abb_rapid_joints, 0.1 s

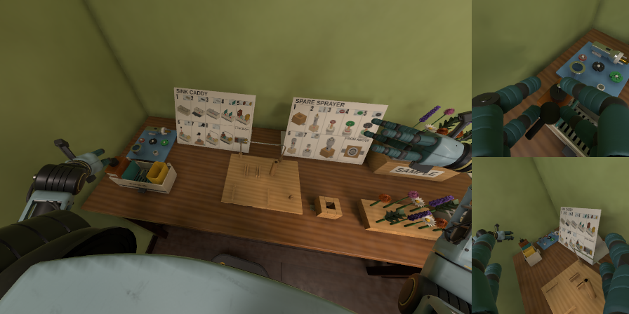R joints 17 28 22 102 -72 91 -118, 478 -248 421, 31 95 -7, 86 -31 -41, 112, tips 19 -66 131, 19 66 131, -19 66 131, -19 -66 131. L joints -47 23 50 134 16 -59 130, 311 590 243, 54 61 -58, 75 -67 0, 19, tips 18 18 131, 19 -17 131, -19 -18 132, -19 18 131. Torso joints 865. Base. Camera 123 19 697, 58 15 -80, 25 -97 0
T_ROB_R: MoveAbsJ [16.7,28.0,22.0,102.2,-71.5,90.9,-118.5], vmax, fine, tool0;
T_ROB_R: g_MoveTo 111.7;
T_ROB_R: Set_thumb [18.6,-65.9,131.2];
T_ROB_R: Set_index [18.6,65.7,131.2];
T_ROB_R: Set_middle [-18.6,65.7,131.2];
T_ROB_R: Set_ring [-18.6,-65.7,131.2];
T_ROB_L: MoveAbsJ [-47.0,23.0,49.6,134.3,16.0,-59.2,129.9], vmax, fine, tool0;
T_ROB_L: g_MoveTo 18.9;
T_ROB_L: Set_thumb [18.2,17.6,131.2];
T_ROB_L: Set_index [18.6,-17.4,131.2];
T_ROB_L: Set_middle [-18.6,-18.3,131.5];
T_ROB_L: Set_ring [-18.6,17.8,131.1];
Set_torso [865.1];
Set_base [0.0,0.0,0.0];

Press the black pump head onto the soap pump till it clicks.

T_ROB_L: MoveAbsJ [-46.1,24.2,48.7,132.5,16.0,-58.4,129.6], vmax, fine, tool0;
T_ROB_L: g_MoveTo 18.7;
T_ROB_L: Set_index [18.6,-17.3,131.2];
T_ROB_L: Set_middle [-18.6,-5.1,127.1];
T_ROB_L: Set_ring [-18.6,5.5,126.5];
